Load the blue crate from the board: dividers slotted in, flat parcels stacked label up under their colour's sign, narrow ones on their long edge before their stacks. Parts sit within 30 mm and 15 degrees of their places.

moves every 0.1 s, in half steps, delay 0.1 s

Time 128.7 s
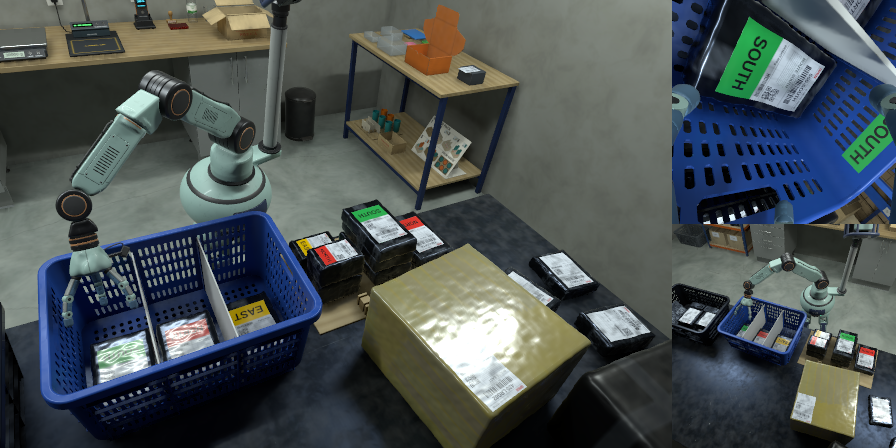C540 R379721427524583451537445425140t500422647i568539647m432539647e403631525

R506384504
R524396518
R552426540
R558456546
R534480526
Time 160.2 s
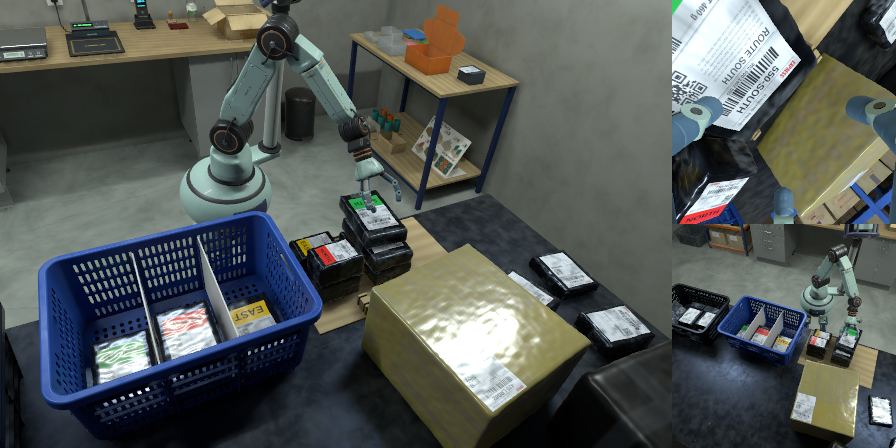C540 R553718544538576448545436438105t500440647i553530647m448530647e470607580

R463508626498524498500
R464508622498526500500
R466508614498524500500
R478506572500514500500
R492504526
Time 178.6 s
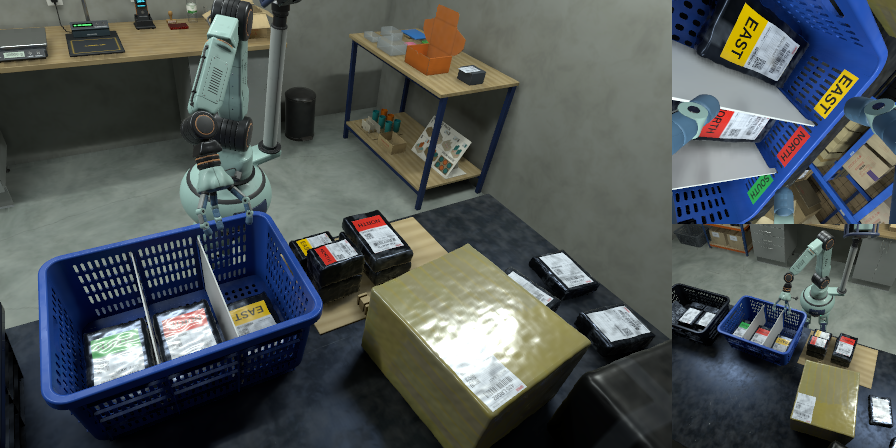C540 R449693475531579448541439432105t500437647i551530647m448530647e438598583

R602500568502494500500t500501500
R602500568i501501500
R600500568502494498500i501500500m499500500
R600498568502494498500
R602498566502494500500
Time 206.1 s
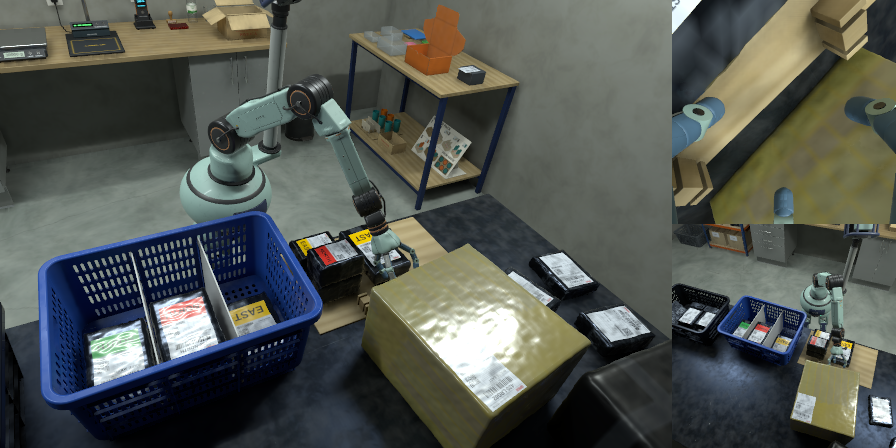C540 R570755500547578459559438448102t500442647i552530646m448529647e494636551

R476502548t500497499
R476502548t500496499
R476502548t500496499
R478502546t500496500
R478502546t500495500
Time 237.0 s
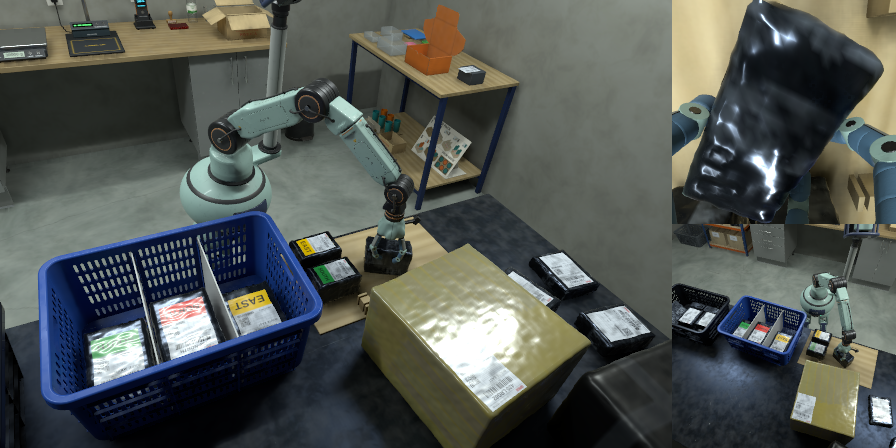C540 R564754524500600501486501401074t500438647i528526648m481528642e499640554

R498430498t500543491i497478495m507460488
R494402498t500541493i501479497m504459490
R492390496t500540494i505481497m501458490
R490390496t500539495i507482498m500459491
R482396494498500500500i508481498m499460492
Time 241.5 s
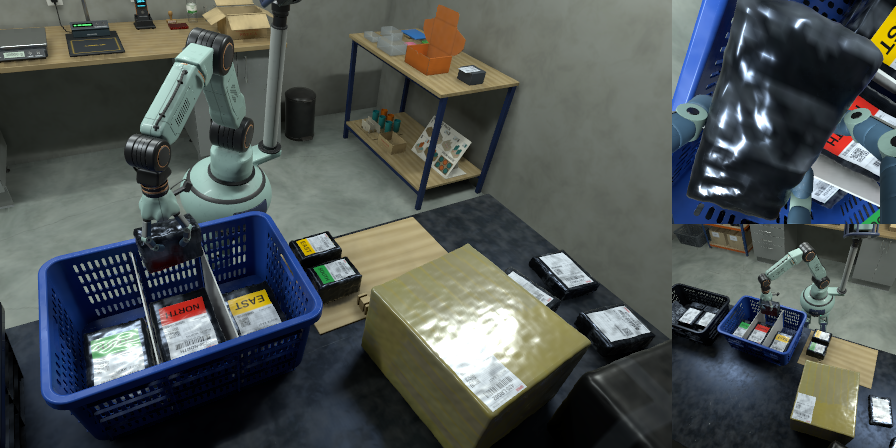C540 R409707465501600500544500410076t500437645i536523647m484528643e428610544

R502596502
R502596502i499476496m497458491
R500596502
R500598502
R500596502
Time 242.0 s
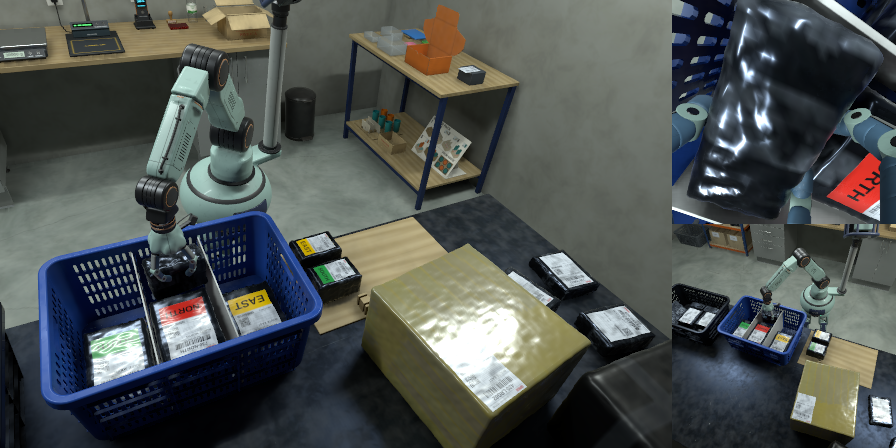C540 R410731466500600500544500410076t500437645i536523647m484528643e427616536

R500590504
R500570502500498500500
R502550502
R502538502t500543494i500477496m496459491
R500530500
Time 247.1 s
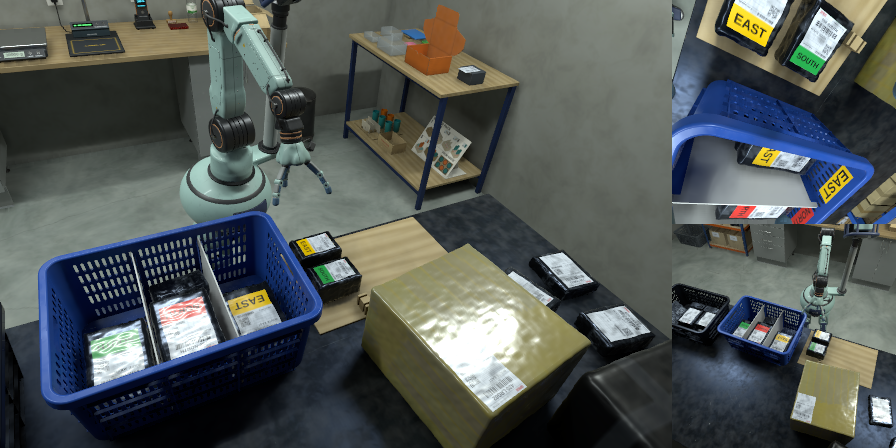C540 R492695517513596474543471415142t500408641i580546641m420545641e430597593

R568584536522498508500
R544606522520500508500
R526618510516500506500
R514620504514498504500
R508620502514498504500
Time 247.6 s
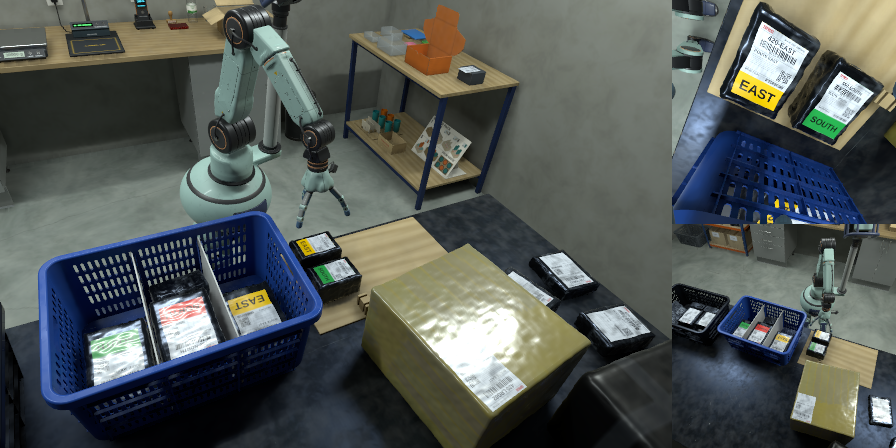C540 R506722525505599491545490411142t500408641i580546641m420545641e449600574

R508620504512500506500
R508610504510500506500
R506568502508500502500
R502522500
hold
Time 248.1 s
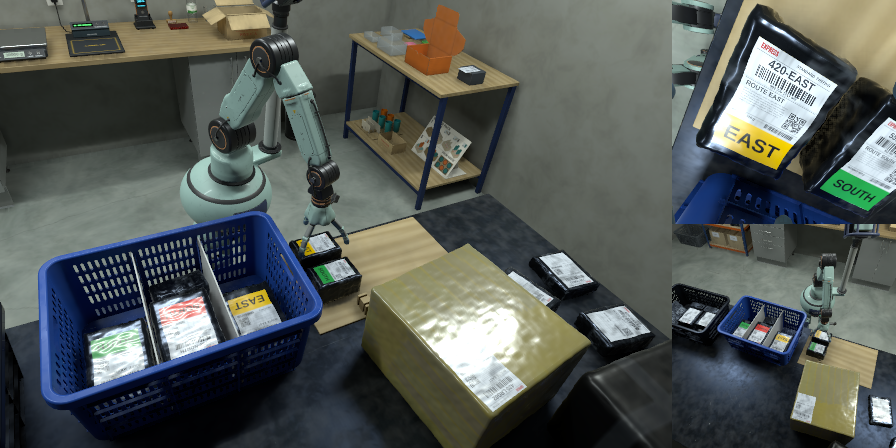C540 R507747526500600501546501411142t500408641i580546641m420545641e468612558

hold
R506518500
R512536498500502500500
R510540498
R506536500
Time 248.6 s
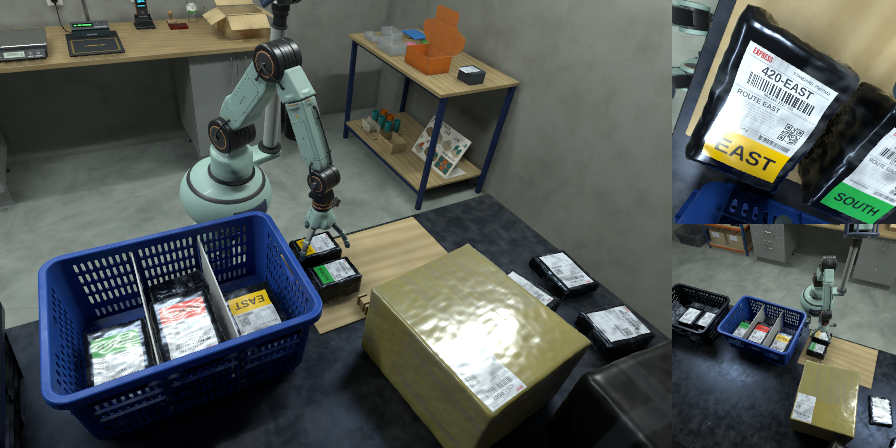C540 R509752526500600501545501411142t500408641i580546641m420546641e471615556

R502536500
R500534500
R500520500
R500506500
hold
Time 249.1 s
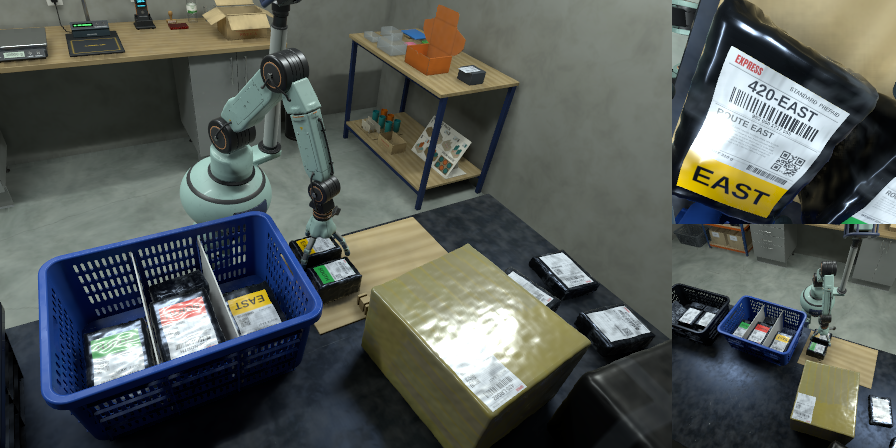C540 R509760526500600501545500411142t500408641i580546641m420545641e476620551

hold
Rt500507504i493496504m505498503
Rt500513506i488493506m510495506
hold
Rt500508503i491495503m509495504
Rt500504501i488493501m509495502
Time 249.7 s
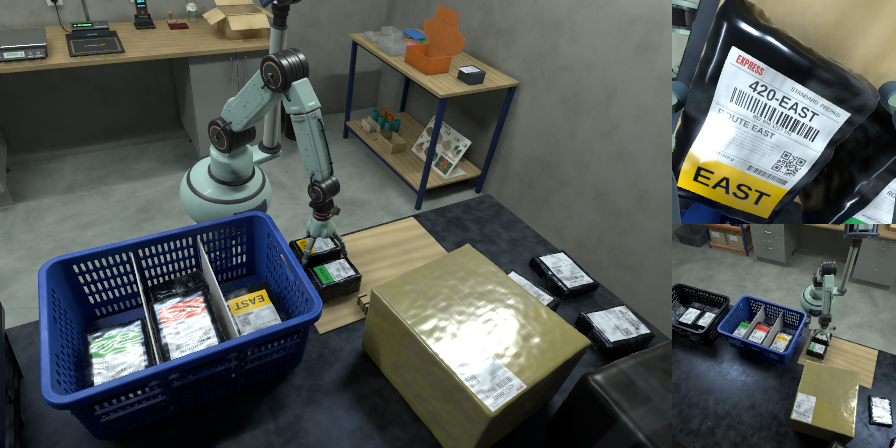C540 R509760526500600500545500411142t500419646i571541646m427542645e476620551

Rt500491496i489494500m512493500
Rt500499500i492495503m508495503
Rt500520505i477484505m526484505
Rt500536507i456474499m543475500
Rt500539506i451470495m546472496
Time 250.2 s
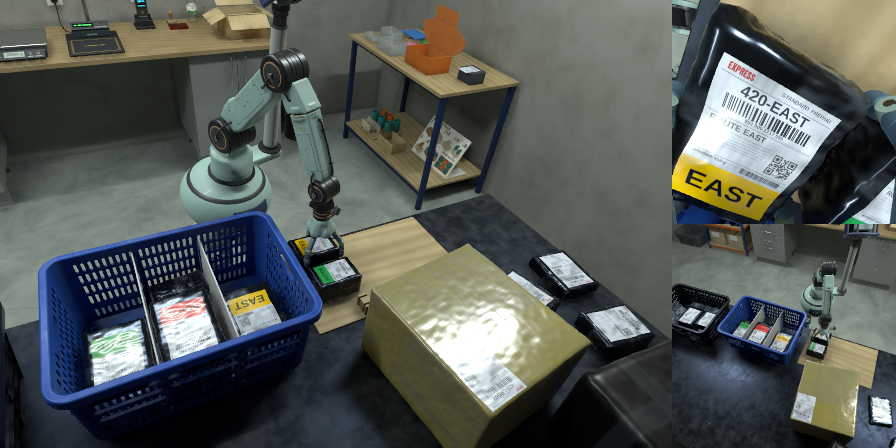C540 R509760526500600500545500411130t500417645i559536648m442534649e476620551

Rt500543504i453464489m536472491
Rt500548504i462458487m522472491
Rt500546504i467455487m515472492
Rt500543506i492460494m504471495
Rt500537507i504465497m492476498
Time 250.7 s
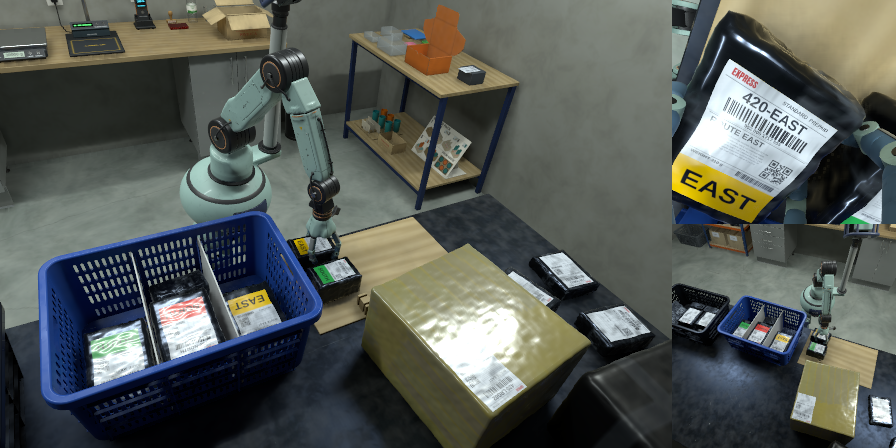C540 R509760526501600501545500411101t500416645i531536648m469531649e476620551

Rt500530507i514471499m480483499
R500492500t501522506i520481500m477489499
R500478500t500514505i523489500m477496499
R500458500t501524507i515489500m486492499
R500438500t500536507i495478499m508477499
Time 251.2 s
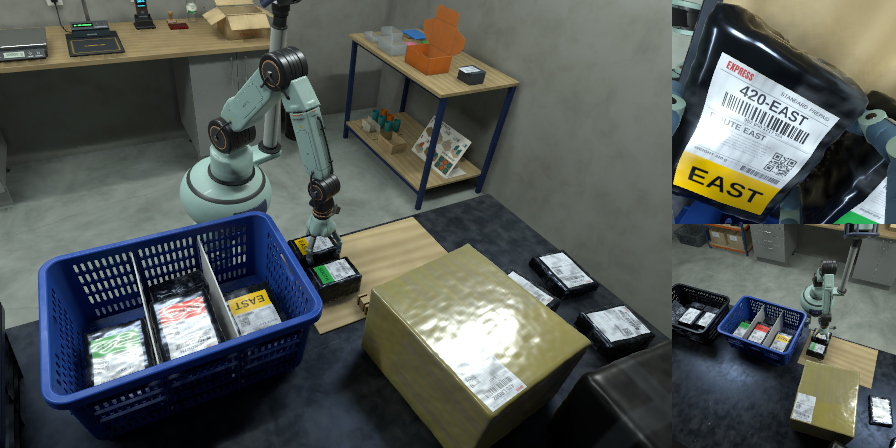C540 R509758526500600501545500411118t500415644i546534649m452534649e475619552

R502428500498502500500t500549505i470467493m531466494
R508428500496502500500t500553504i465465491m535463492
R530438500486506498500t500547505i467465491
R552452500474510498500t500546505i462470489m538470490
R562470502470512498500m535471490
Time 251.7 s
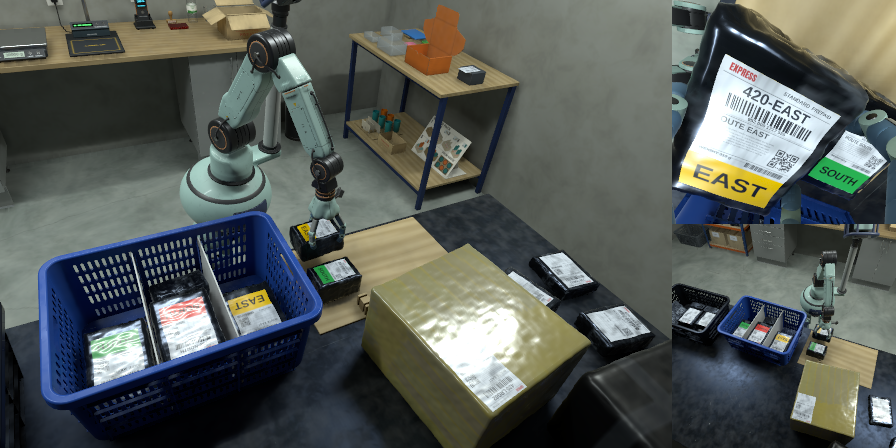C540 R512740526501600495543495410111t500418645i541534648m457533649e466610562

R566482502468512498500i470471490m532470490
R568486502468512496500t500543505i481473493m521472493
R568488502466512496500t500535507i492478498m509478498
R568488502466514494500t500527506i502483500m499484500
R568488502468514494500t500519506i511488502m489489501
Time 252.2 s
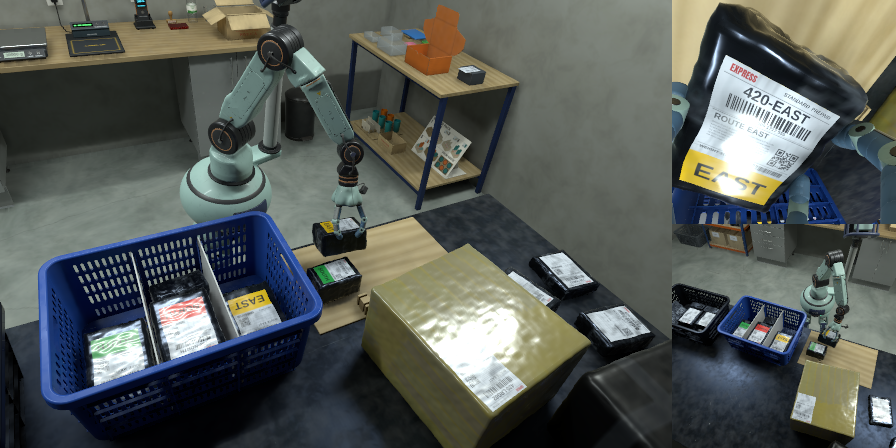C540 R530735526501594465532466411099t500418645i529535647m470534648e473611568

R568488500466512496500t500513505i518493502m482494501
R568488500466512496500t500510504i521494501m479495500
R568488502466512494500t500508503i518498499m482497499
R568490502466512494500t500514503i492489498m506493499
R566494500468512496500t500533499i467480492m532481493
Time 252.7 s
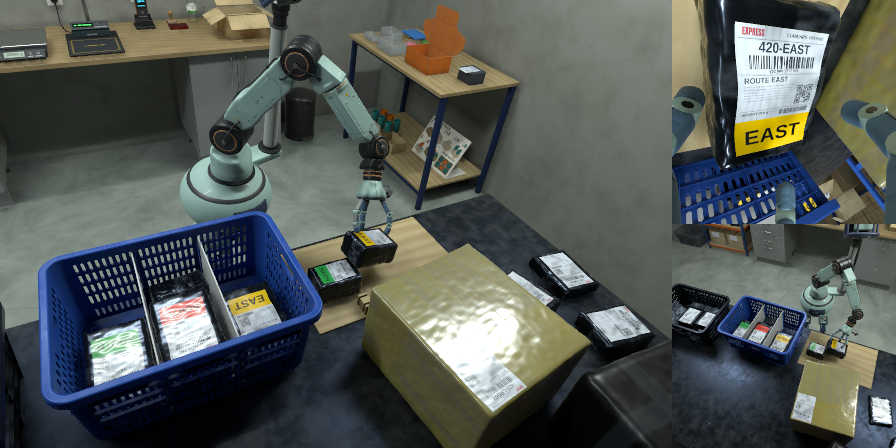C540 R548731526499578438519439423110t500426649i549530649m450530649e488619574

R566496500466512496500t500508498i503501498m497501498
R562506500466512496500t500503496i506503499m496502498
R554518500468512496500t500494497i520511501m481510500
R530518500478508498500
R508508500
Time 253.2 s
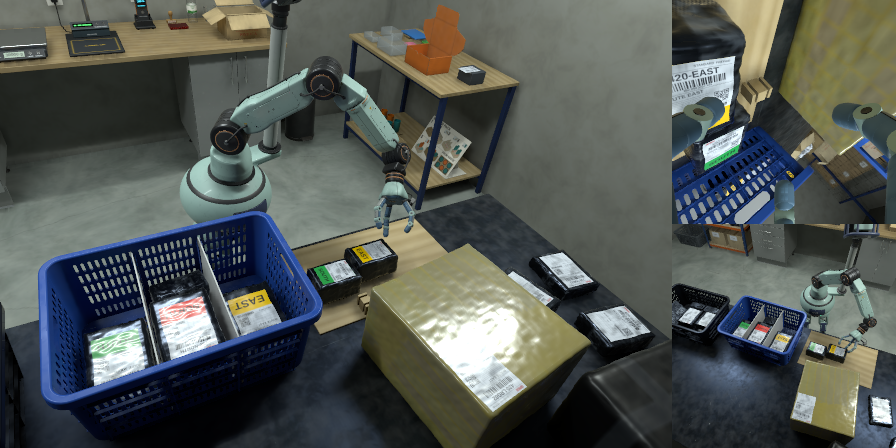C540 R565731526493556418508418443092t500441647i545526647m455526647e505636579

hold
R498500500t500499500i502501500m498501500
R496502498510496502500t500487500i512507500m489507500
R490502494522492502500t500475500i522512500m479513500
R484502492530490504500t500471496i527516494m473516494
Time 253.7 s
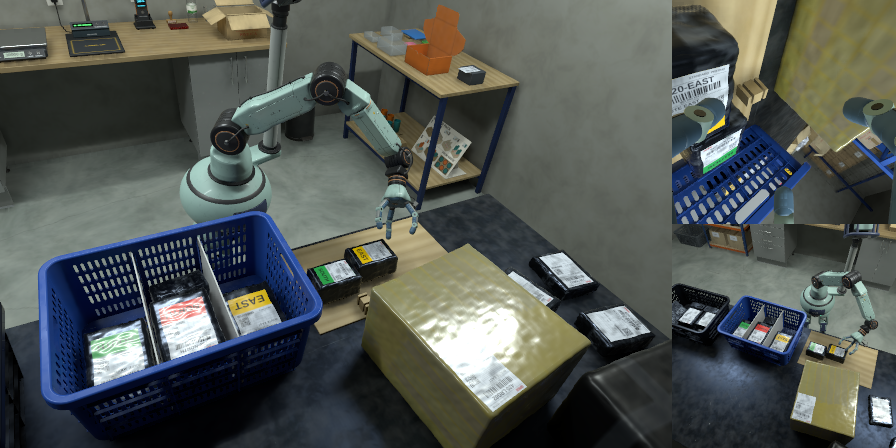C540 R566733526493555417509417444105t500440647i553530647m448530647e506638579

R484502492534488504500t500480495i519511493
R486504492534488502500t500488494
R488506494532490502500t500493496
R488506492530490504500t500496498
R486506492530490504500t500500499
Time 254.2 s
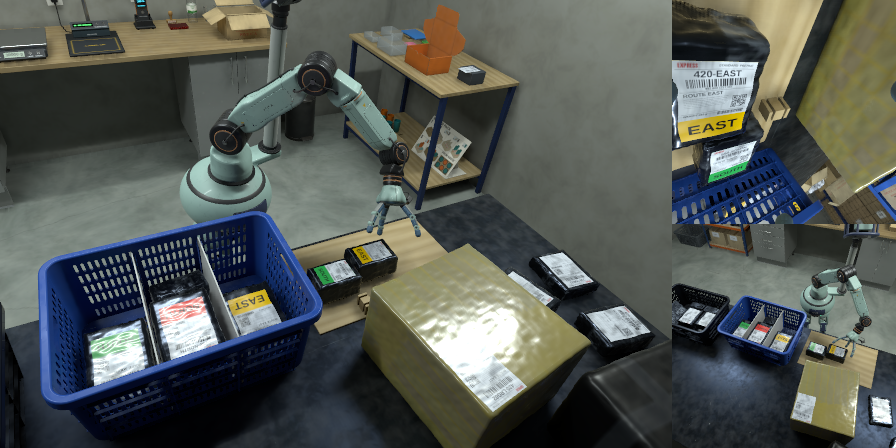C540 R562734524498577436518437424142t500408641i579546641m421546641e497628573

R486506492532490504500
R486510492532490502500
R488512492530488502500
R488512492530488504500
R488514492530490504500
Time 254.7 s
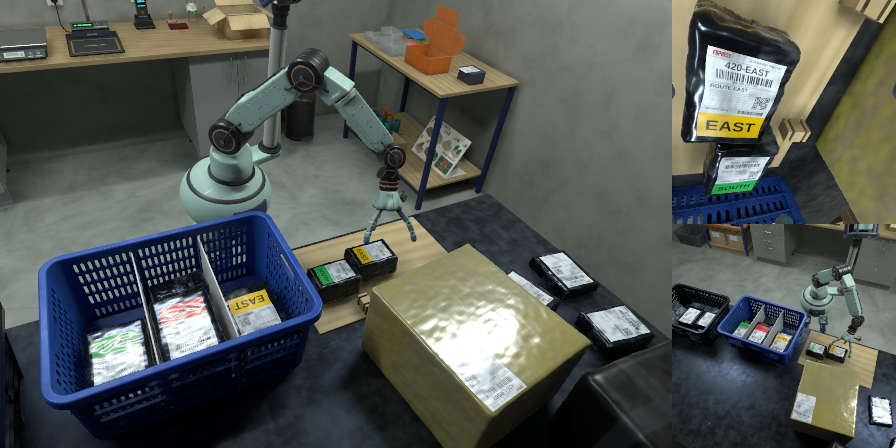C540 R559737523501592460528461412142t500408640i579546641m421546641e492625566

R490518492528490502500
R490524492528490502500t500500501
R490528492528490504500
R490532494528490504500
R492536494528490502500
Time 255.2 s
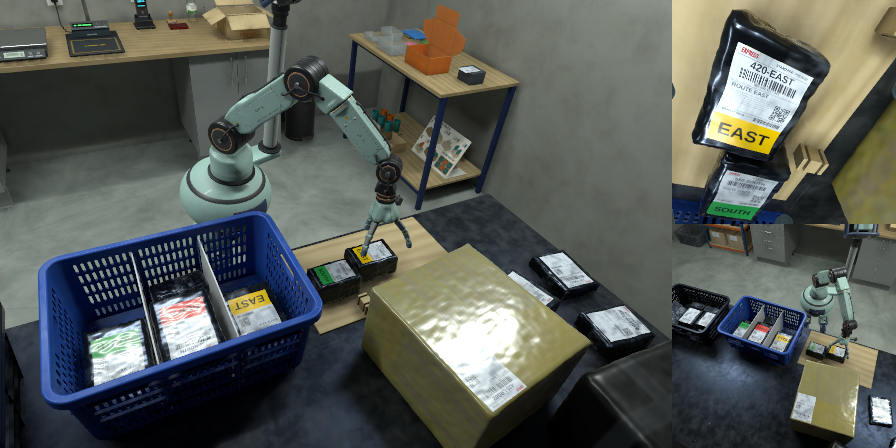C540 R556743521501599486538487408142t500408641i579546641m421546641e491628559

R494524494520494502500
R498510498
hold
hold
R502518498
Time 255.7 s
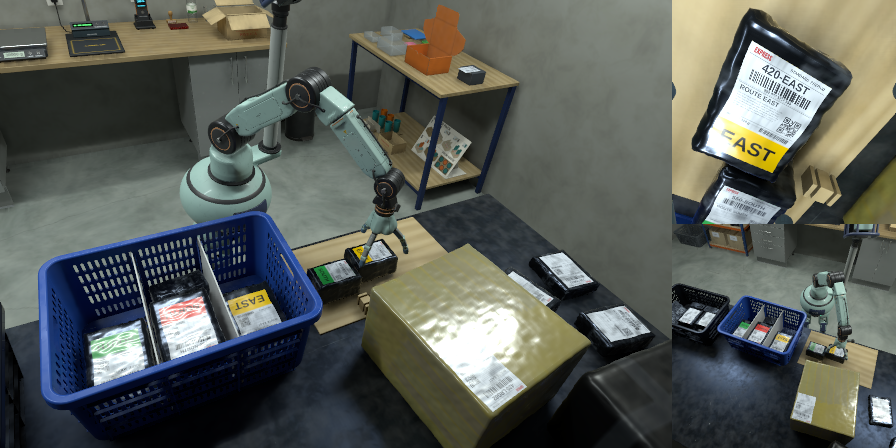C540 R555748521500600500542500409142t500408641i579546641m421546641e493633553

R502536494
R502542496
R500540500
R500538500
R500536500
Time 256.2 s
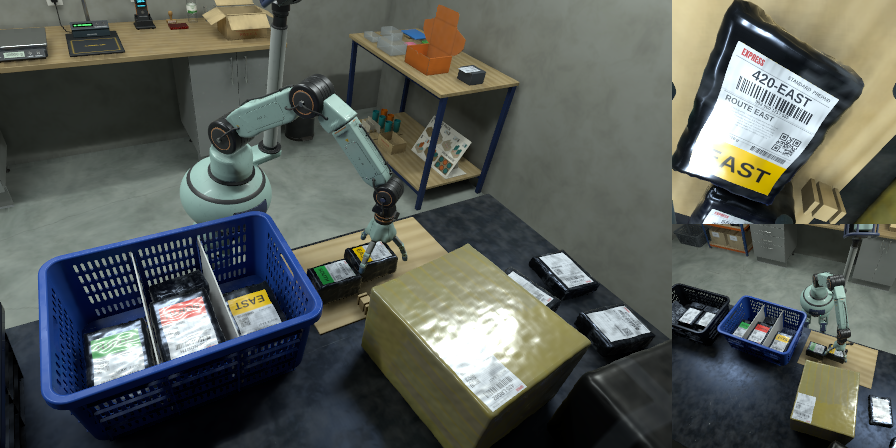C540 R555756520500600500542500409142t500408641i579546641m421546641e496637552

R500522500
R500506500
hold
hold
Rt500506504i495497504m505497504
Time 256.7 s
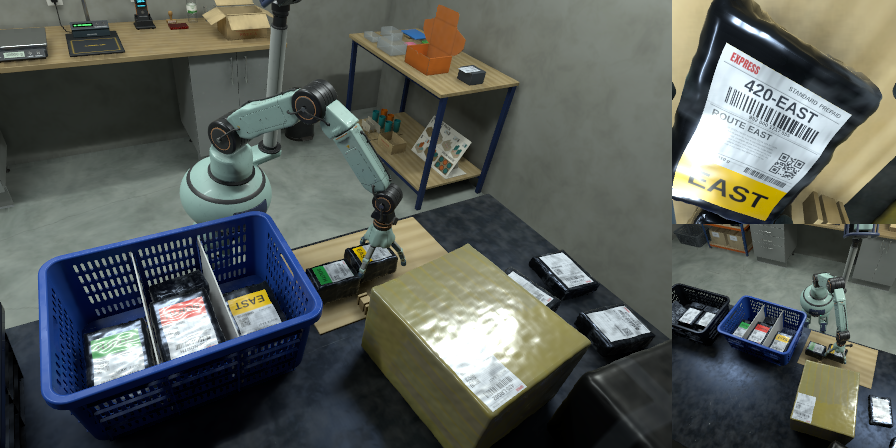C540 R555761520500600500542500409142t500408641i579546641m421546641e497640551

Rt500512506i490494506m510494506
Rt500512505i490494506m510494506
Rt500510502i489494503m510494503
Rt500496498i491495501m509494501
Rt500491497i490494500m505497501
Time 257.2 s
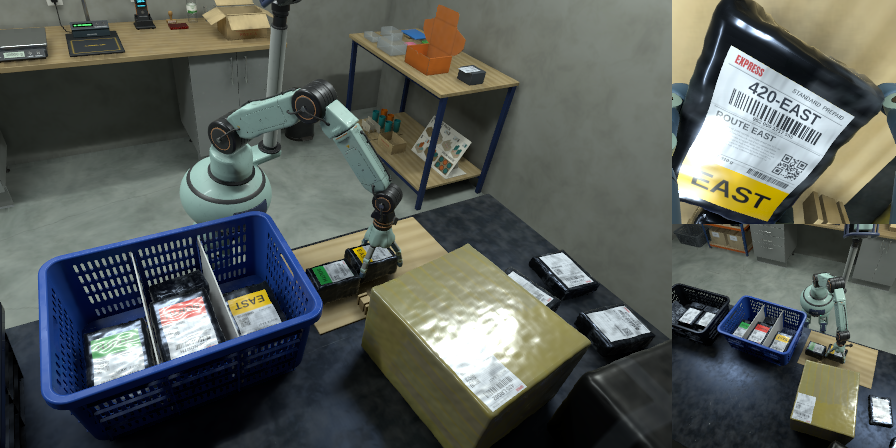C540 R555761520500600500542500409142t500421646i568539647m432540647e497640551

Rt500507503i485490505m515491505
Rt500526506i465479504m535480504
Rt500548506i448469492m555468491
Rt500547505i454469489m546468489
Rt500548504i469466489m530466490
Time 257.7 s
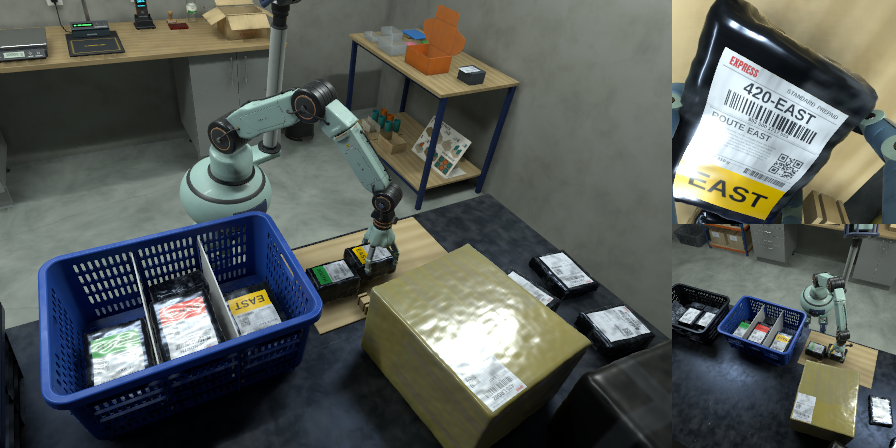C540 R555760520500600500542500409105t500420646i537535650m463535650e497640551

Rt500544504i484464492m513464493
Ri489463494m511463494
R500502500i491462494m509463494
R500492500i493462494m507462494
R500480500500500500500i494461494m505462494
R506460504496502498500i496461494m503461494
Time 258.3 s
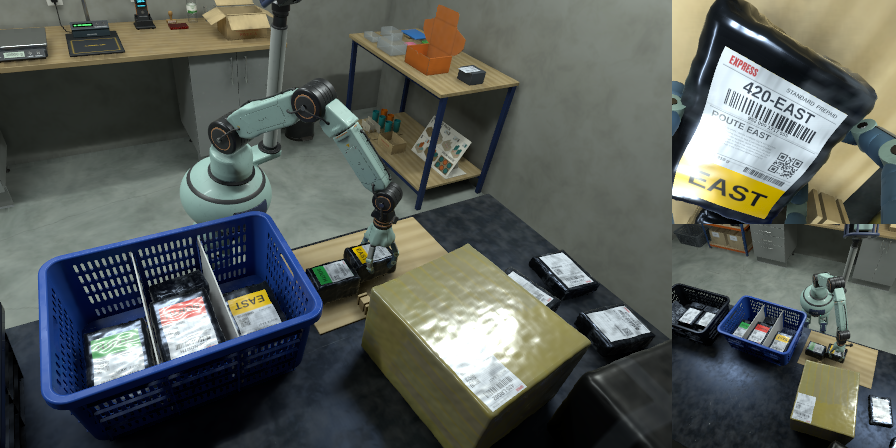C540 R555759520500600500542500409103t500416644i533534648m467534649e497639551

R512448508492504498500i497460494m501460494
R514452510482508498500i499459494m500460494
R512466508470512498500i500459494m499459494
R512478510466514496500
R512482510468514494500
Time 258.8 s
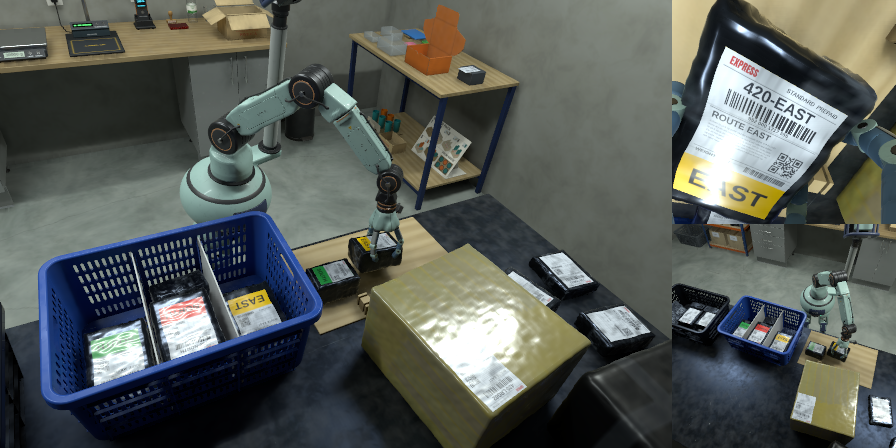C540 R558749522502598482535483408104t500416644i533535648m467535649e494632557

R512484510468514494500
R512486510466514496500
R512488510466514496500
R510488510466514496500
R510490508466514494500
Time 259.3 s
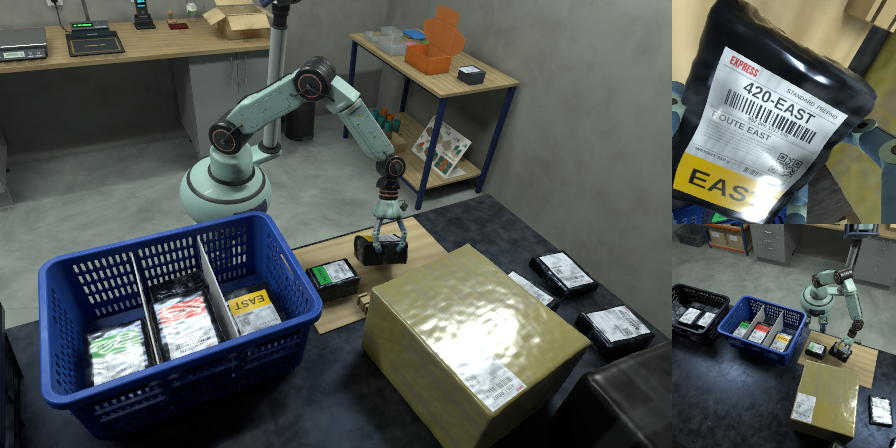C540 R561745523502586449520450416104t500416644i533534648m466535649e498631568

R510490508466514494500
R510492508466514494500
R512496508468514494500t500549506
R510500508468516496500
R510502506466516496500
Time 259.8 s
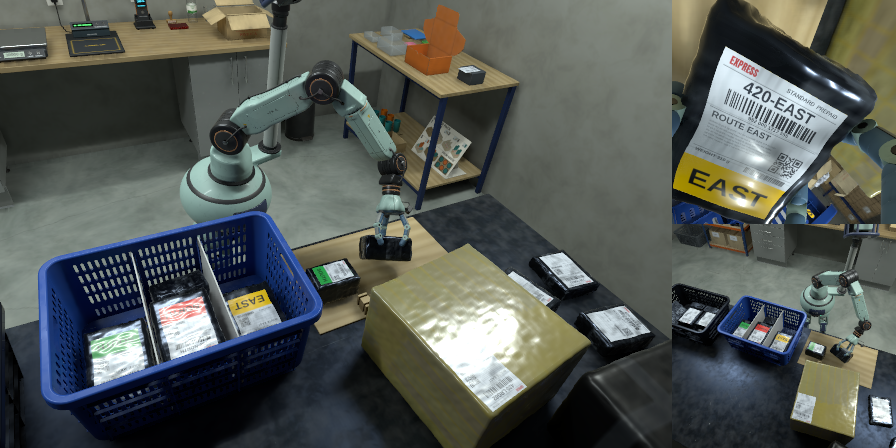C540 R564743525498569427508428431104t500416644i533535648m466535649e504635574

R508506506466514496500
R508512506468512496500
R506518504472512496500
R504524504474510496500
R502522502480508496500
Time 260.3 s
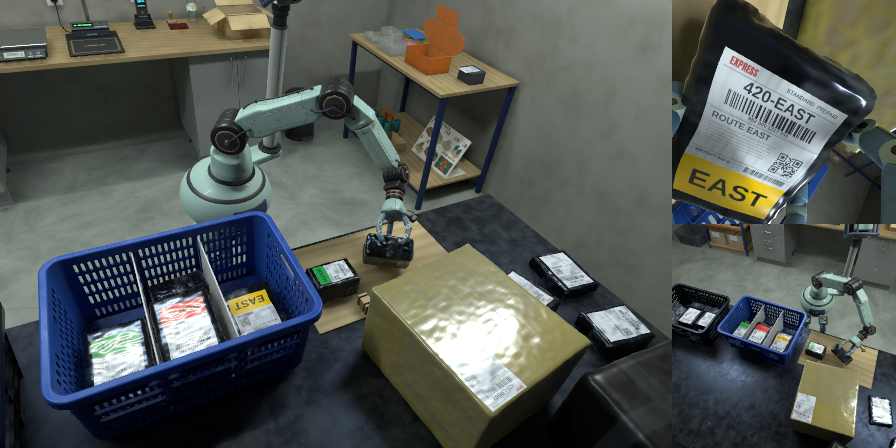C540 R565746526490545411497411455104t500416644i533534648m466535649e513650580

R500516502486504498500
hold
R500502500498500500500
hold
hold
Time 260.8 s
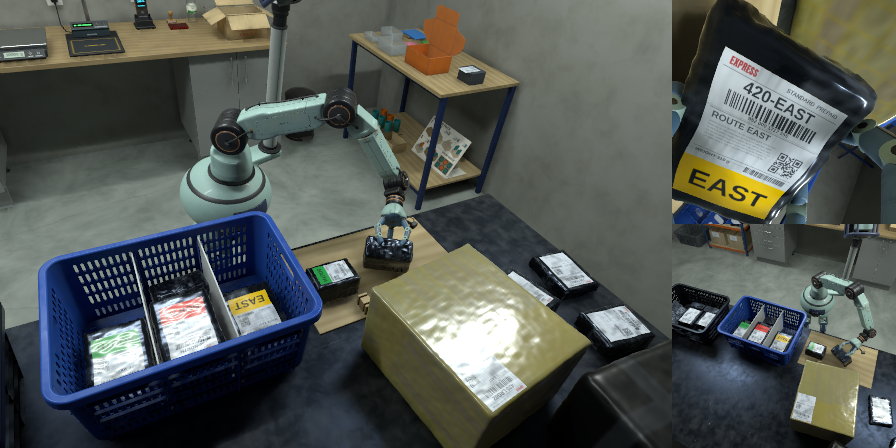C540 R565749526488538408494407463104t500416644i533534648m466535649e517658582

R500508500
R500516500t501550506i499459494m498459495
R500520500
R500518502
R500510502t500548506i475470490m526470490
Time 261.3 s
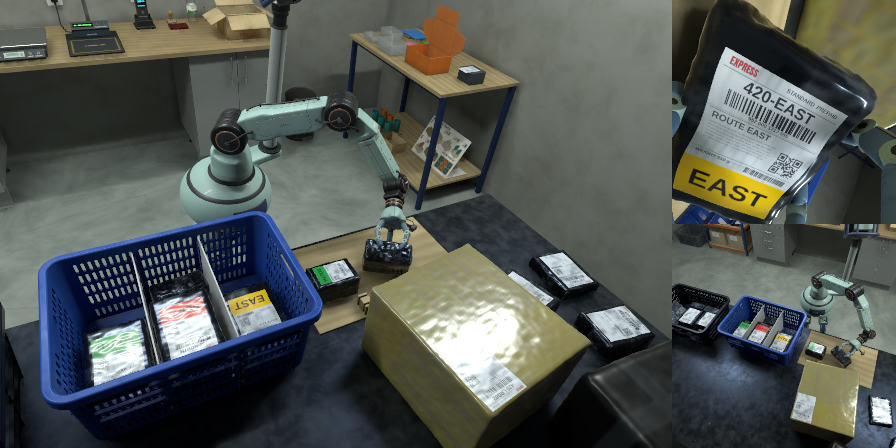C540 R565753525488538408494407463104t500416644i532535648m466535649e518660581

hold
R500500500
Rt500547506i478469491m523469491
Rt500536508i483479495m517479495
Rt500511504i495493500m505493500
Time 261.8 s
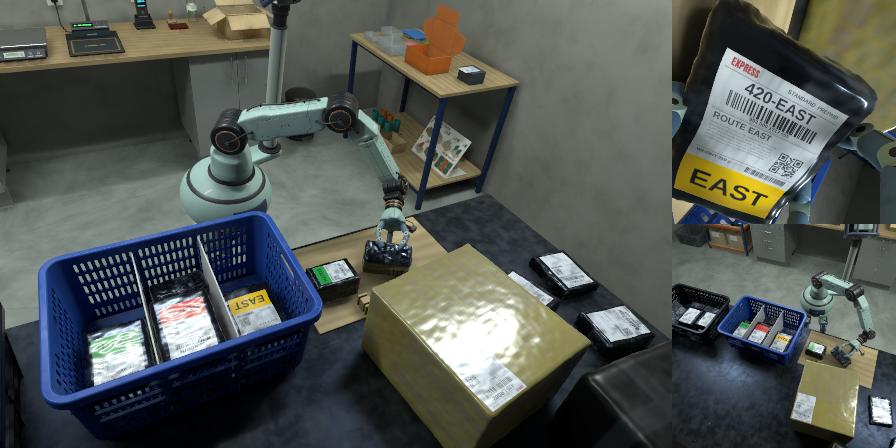C540 R565754526488538408494407463100t500417645i529535648m471535648e518661581

Rt500499500i501500500m498500500
Rt500497499i504501500m495501500
Rt500496499i506501500m494502500
Rt500495499i527507497m473507497
Rt500486491i541511496m457511495
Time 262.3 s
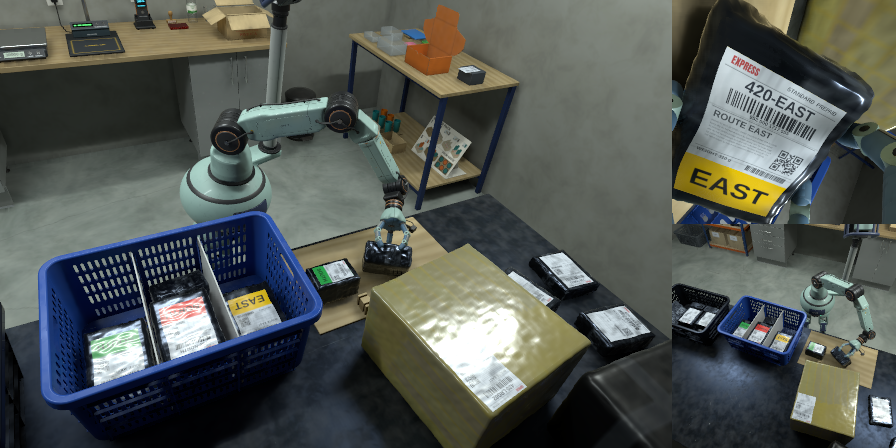C540 R565753526488538408494407463109t500412643i533537648m467538648e518661581

Rt500480483i539511494m460511494
Rt500479481i525503495m475503495
Rt500480483i510499498m491498498
Ri504497500
Rt500484487m500498500
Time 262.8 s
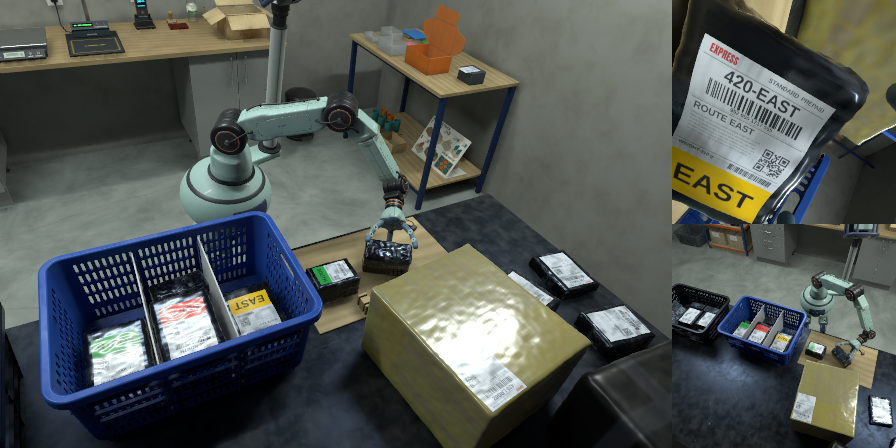C540 R565753526488537408494407463142t500404636i576546643m424545643e518661581

hold
Rt500489492
R500508502t500489493
Rt500489494
hold
Rt500489495
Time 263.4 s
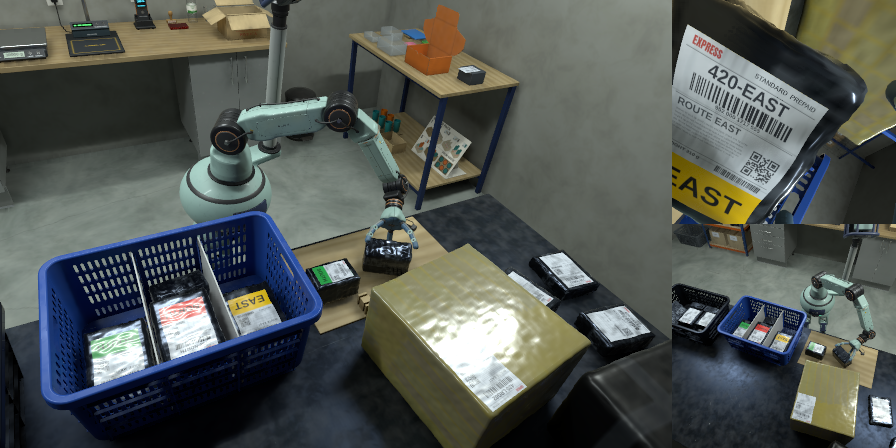C540 R565753526488538408494407463142t500402632i576544643m424544643e518661581

hold
Rt500488494
hold
hold
Rt500487492
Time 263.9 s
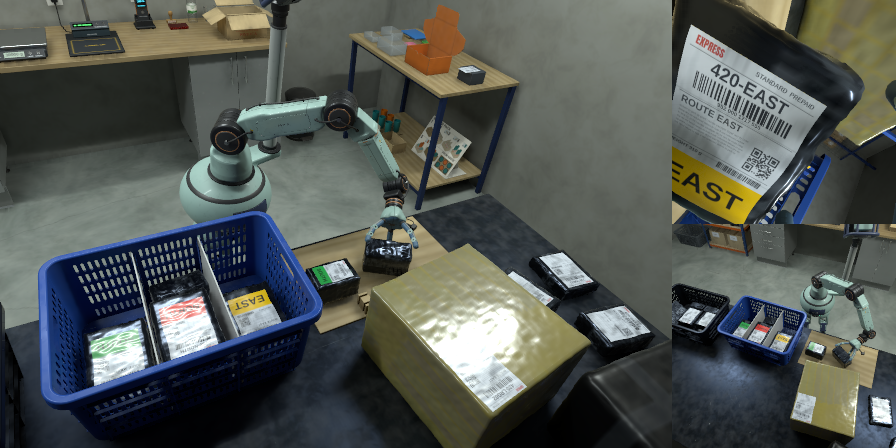C540 R565752526488539409494408462142t500402635i576544643m424544643e518660581

Rt500487491
hold
hold
Rt500487490
hold
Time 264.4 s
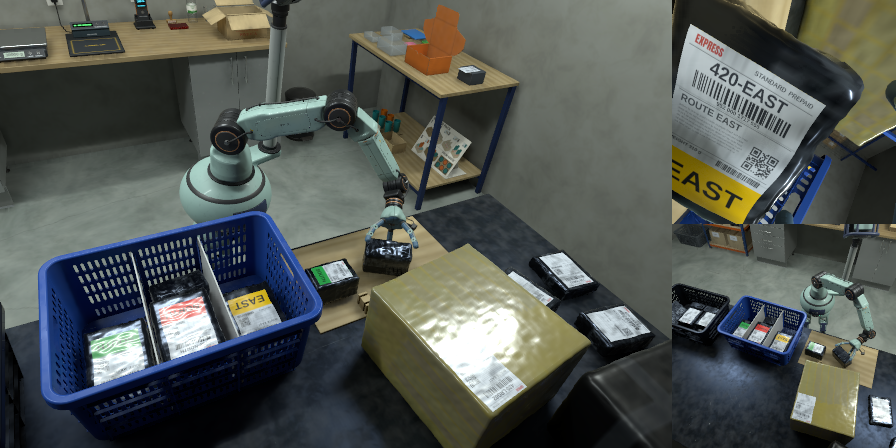C540 R565752526488539409494408462142t500401635i576544643m424544643e518660581

Rt500486490
hold
hold
hold
hold
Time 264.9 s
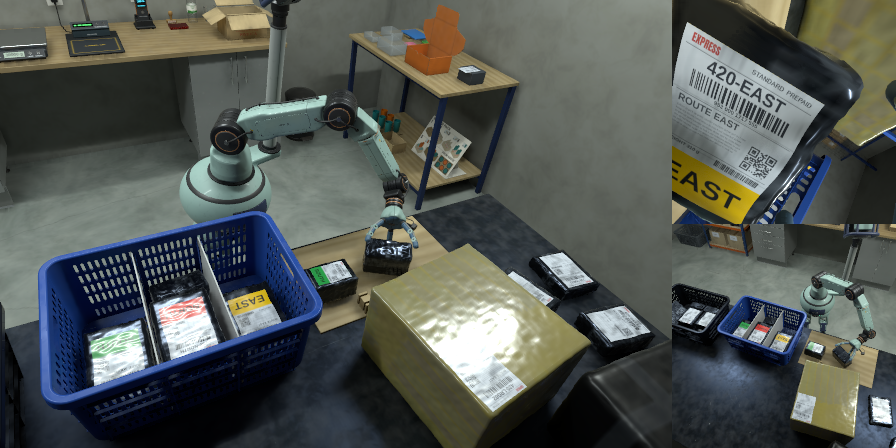C540 R565752526488539409494408461142t500400634i576544643m424544643e518660581

hold
hold
hold
hold
Rt500488491
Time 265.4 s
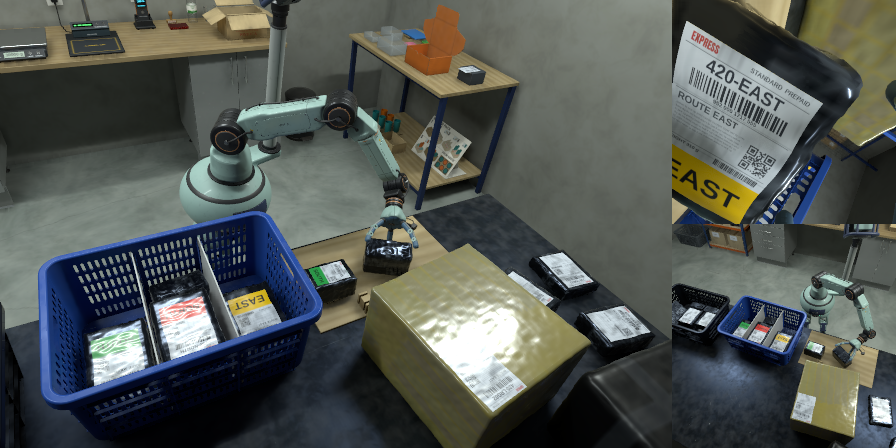C540 R565752526488539409494408461142t500400634i576544643m424544643e518660581

hold
hold
hold
Rt500488492
hold
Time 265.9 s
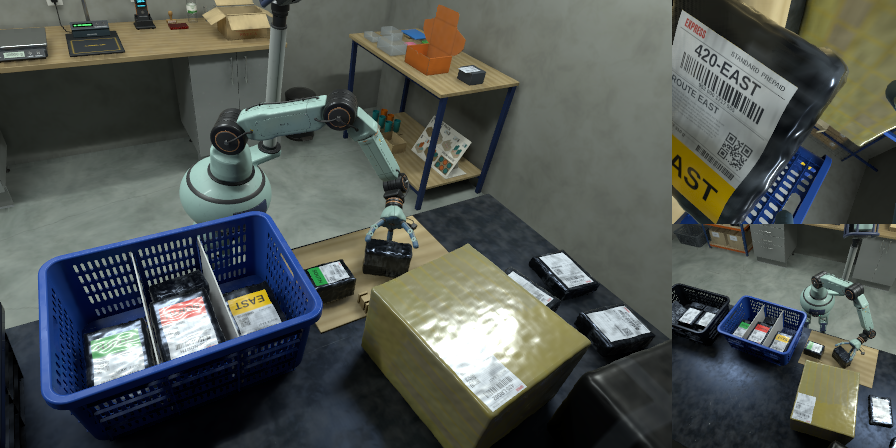C540 R566752526488539409494408461142t500400633i576544643m424544643e518660581

hold
Rt500489492
hold
hold
Rt500489493
hold
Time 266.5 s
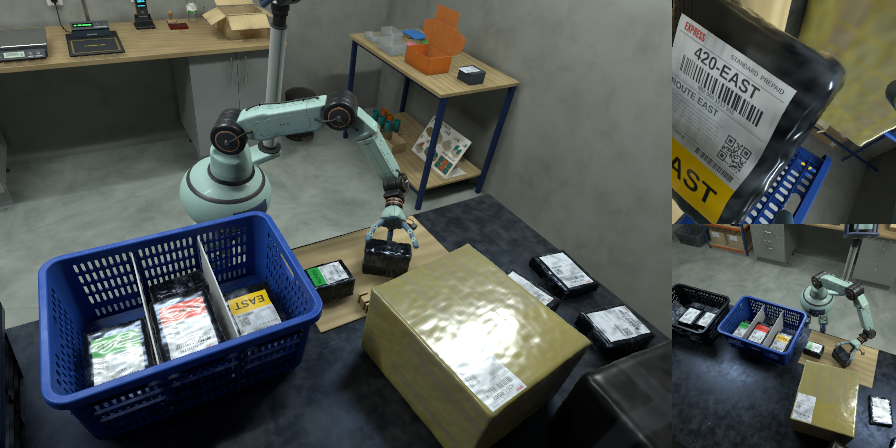C540 R566752526488540409494408461142t500400633i576544643m424544643e518660581

hold
hold
hold
R500512498
R500512506
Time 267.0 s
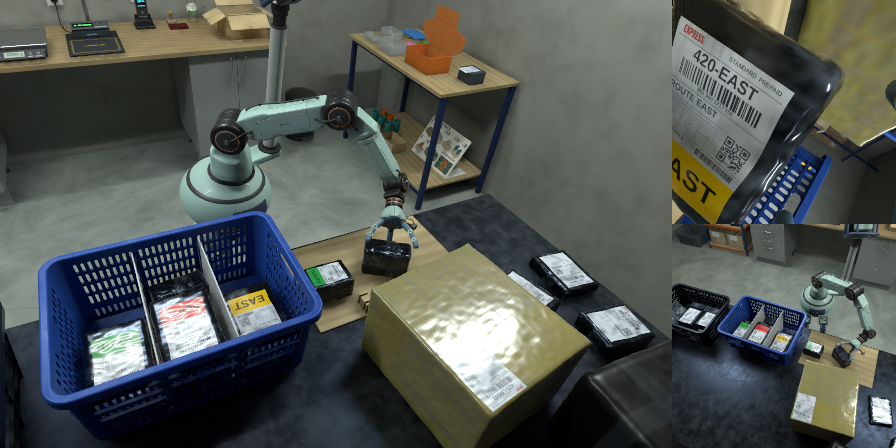C540 R566752526488540409494408461142t500400634i576544643m424544643e518659581

R502512514
R502512518t500487491
R504510520
R504510522t500484489
R504508522t500484488
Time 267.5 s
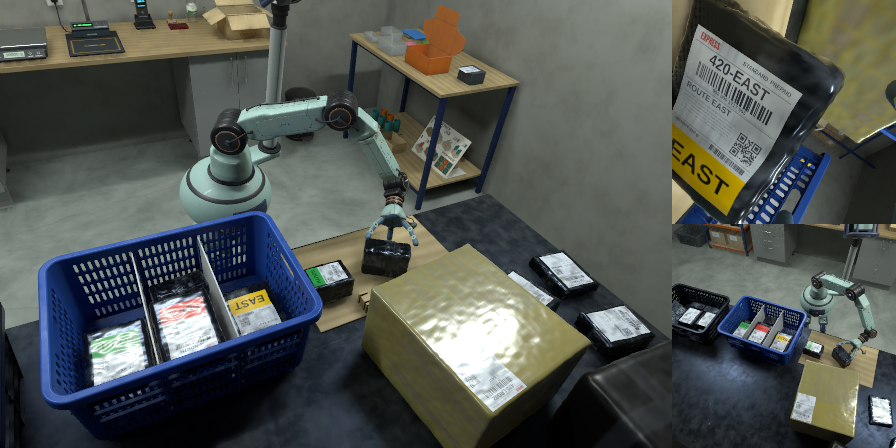C540 R566752529488538408494407463142t500403636i576544643m424544643e518661583

R502506520506500500500
R500500516512500500500t500483487
R496488502524500498500
R494476488534500496500
R492468478538500494500t500499500
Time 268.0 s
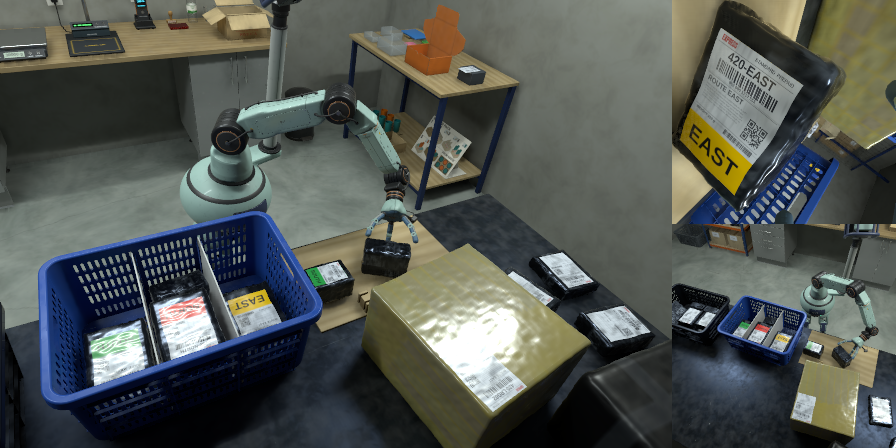C540 R566750532489552416493415448142t500391628i576544643m424544643e515651582

R492470478538500494500t500508506
R496480488524500496500t500513510
Rt500515511
Rt500513509
Rt500510507
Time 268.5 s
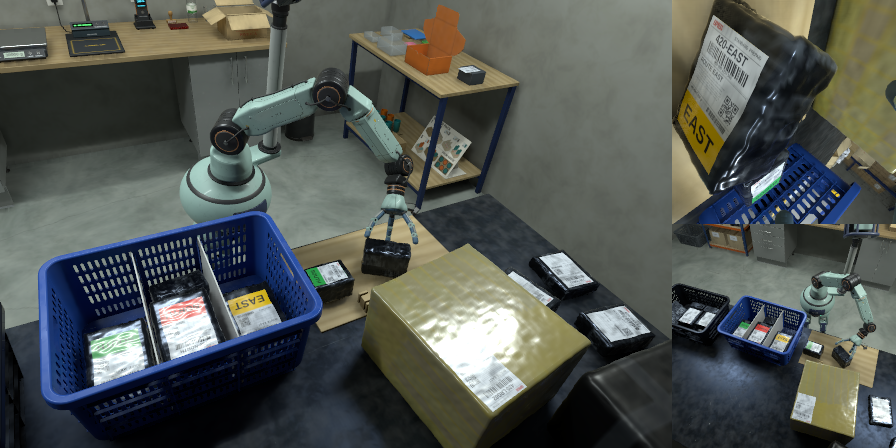C540 R565746529491567426491426434142t500404638i576544643m424544643e509642578

hold
hold
R498502500
Rt500501500
hold
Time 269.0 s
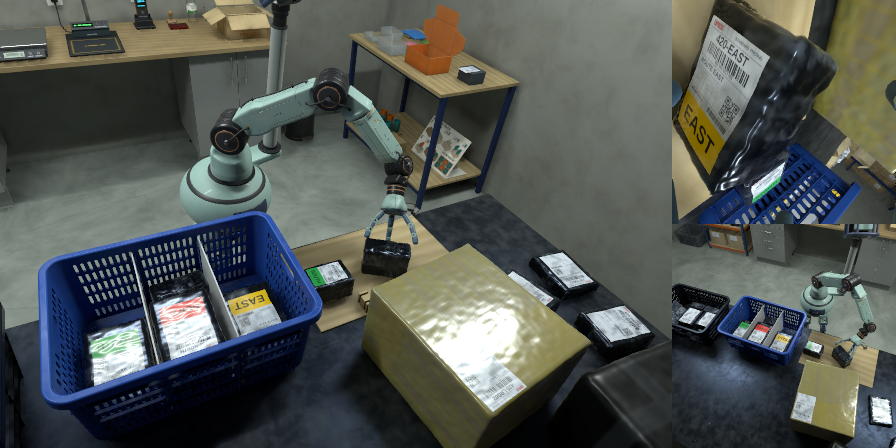C540 R565746529490567426491426434142t500411643i576544643m424544643e509642578

hold
R498498490520500498500t500510503i494496503m508495503
R496494482538500496500
R494490478542502494500t500508503m507496503
R496492478542502494500t500499501
R498494480544500494500t500496500i496498501
